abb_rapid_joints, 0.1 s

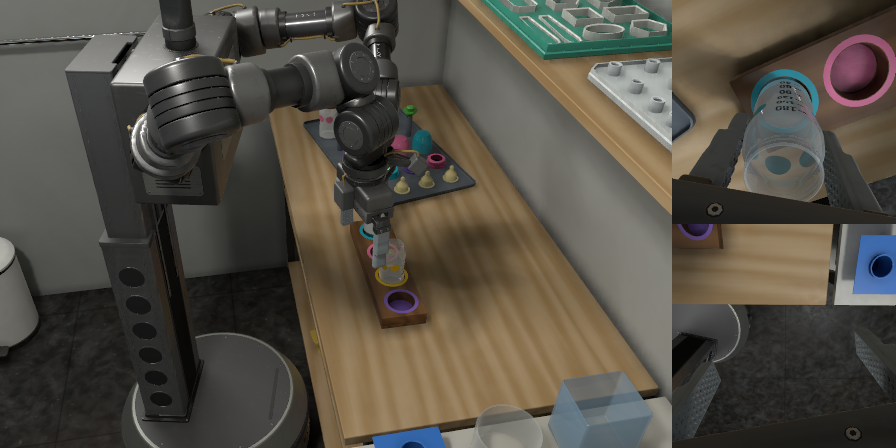R joints 155 48 -142 117 -76 35 -63, 420 -409 1178, 0 0 -100, 44 -90 0, 110. L joints 100 6 -115 105 -65 3 -16, 459 60 914, 0 0 -100, -40 -92 0, 56. Torso joints 761. Base. Camera 406 -1261 1855, -3 80 -61, 100 4 1
T_ROB_R: MoveAbsJ [155.1,48.4,-142.1,116.6,-76.1,35.2,-62.8], vmax, fine, tool0;
T_ROB_R: g_MoveTo 110.0;
T_ROB_L: MoveAbsJ [99.6,6.2,-114.8,105.1,-64.7,3.3,-16.3], vmax, fine, tool0;
T_ROB_L: g_MoveTo 56.3;
Set_torso [761.4];
Set_base [0.0,0.0,0.0];

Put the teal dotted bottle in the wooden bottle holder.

T_ROB_R: MoveAbsJ [155.1,48.4,-142.1,116.7,-76.1,35.2,-62.7], vmax, fine, tool0;
T_ROB_L: MoveAbsJ [97.7,5.9,-115.7,104.0,-64.0,1.6,-17.1], vmax, fine, tool0;
T_ROB_L: g_MoveTo 51.3;
